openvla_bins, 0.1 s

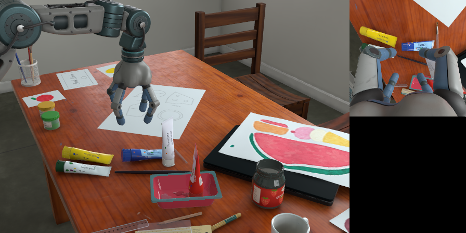R -120 -10 1154, -5 89 45, 86 27 -44, 82, tips 0 -51 158, 50 0 157, 0 51 157, -50 0 157. Camera 686, -1 -89 -46

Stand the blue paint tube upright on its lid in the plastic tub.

128 142 138 128 128 128 131 128 128 128 128 128 128 128 128 128 128 128 128
